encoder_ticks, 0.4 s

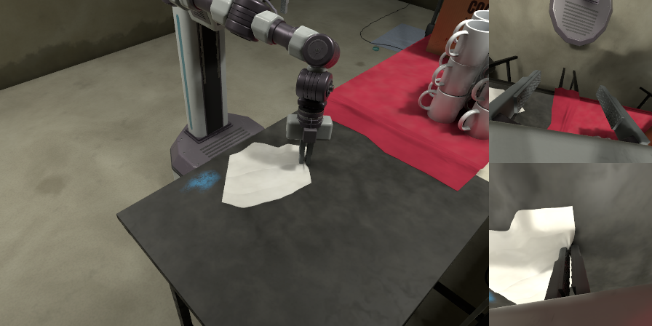R joints 94 7 -121 25 -75 21 157, 694 -255 735, 11 -12 -99, 72 70 0, 6. L joints 135 8 -86 123 -69 42 -145, 309 -14 970, 0 0 -100, 0 100 0, 104. Torso joints 540. Camera 1113 -846 1407, -54 48 -69, 67 75 0
3114,2125,666,2328,1189,2288,3836,6,3584,2138,1065,3450,1258,2520,393,104,540

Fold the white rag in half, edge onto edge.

3108,2118,651,2313,1197,2305,3834,0,3584,2138,1064,3448,1258,2521,392,104,540
